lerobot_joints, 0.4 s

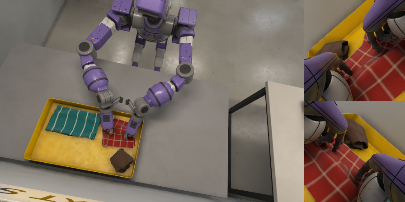R joints 118 29 -85 70 64 -56 33, 709 -115 819, 1 0 -100, 97 23 1, 51, tips 15 2 125, 15 91 126, 6 44 73, -10 41 64. L joints 128 12 -104 61 72 -50 47, 713 0 817, 1 0 -100, -98 22 -1, 67, tips 15 9 124, 15 -102 124, 6 -43 74, -10 -40 66. Torso joints 288. Base. Camera 928 43 1882, -37 4 -93, -18 98 12
{"right_j1.pos": 118.0, "right_j2.pos": 29.4, "right_j3.pos": -85.4, "right_j4.pos": 70.3, "right_j5.pos": 64.3, "right_j6.pos": -56.4, "right_j7.pos": 33.4, "right_grip.pos": 53, "right_thumb_x.pos": 14.9, "right_thumb_y.pos": 1.8, "right_thumb_z.pos": 124.6, "right_index_x.pos": 15.1, "right_index_y.pos": 91.2, "right_index_z.pos": 125.6, "right_middle_x.pos": 6.1, "right_middle_y.pos": 43.6, "right_middle_z.pos": 72.5, "right_ring_x.pos": -9.9, "right_ring_y.pos": 40.5, "right_ring_z.pos": 64.4, "left_j1.pos": 127.5, "left_j2.pos": 11.7, "left_j3.pos": -104.4, "left_j4.pos": 60.5, "left_j5.pos": 72.0, "left_j6.pos": -50.4, "left_j7.pos": 47.2, "left_grip.pos": 70, "left_thumb_x.pos": 15.3, "left_thumb_y.pos": 9.3, "left_thumb_z.pos": 123.9, "left_index_x.pos": 15.0, "left_index_y.pos": -102.5, "left_index_z.pos": 124.2, "left_middle_x.pos": 6.4, "left_middle_y.pos": -43.1, "left_middle_z.pos": 74.5, "left_ring_x.pos": -9.7, "left_ring_y.pos": -40.1, "left_ring_z.pos": 65.8, "t1.pos": 288.0, "forward.pos": 0.0, "left.pos": 0.0, "turn_left.pos": 0.0}

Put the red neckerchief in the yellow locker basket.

{"right_j1.pos": 117.7, "right_j2.pos": 29.3, "right_j3.pos": -85.5, "right_j4.pos": 70.2, "right_j5.pos": 64.2, "right_j6.pos": -56.1, "right_j7.pos": 33.4, "right_grip.pos": 53, "right_thumb_x.pos": 15.1, "right_thumb_y.pos": 1.2, "right_thumb_z.pos": 124.6, "right_index_x.pos": 15.2, "right_index_y.pos": 91.2, "right_index_z.pos": 125.6, "right_middle_x.pos": 6.1, "right_middle_y.pos": 43.6, "right_middle_z.pos": 72.7, "right_ring_x.pos": -9.9, "right_ring_y.pos": 40.5, "right_ring_z.pos": 64.9, "left_j1.pos": 127.1, "left_j2.pos": 11.0, "left_j3.pos": -104.1, "left_j4.pos": 58.8, "left_j5.pos": 72.9, "left_j6.pos": -50.5, "left_j7.pos": 45.8, "left_grip.pos": 67, "left_thumb_x.pos": 14.9, "left_thumb_y.pos": 10.2, "left_thumb_z.pos": 123.6, "left_index_x.pos": 16.4, "left_index_y.pos": -95.8, "left_index_z.pos": 126.3, "left_middle_x.pos": 6.4, "left_middle_y.pos": -43.2, "left_middle_z.pos": 74.6, "left_ring_x.pos": -9.4, "left_ring_y.pos": -40.0, "left_ring_z.pos": 65.4, "t1.pos": 287.8, "forward.pos": -0.1, "left.pos": 0.2, "turn_left.pos": 0.0}
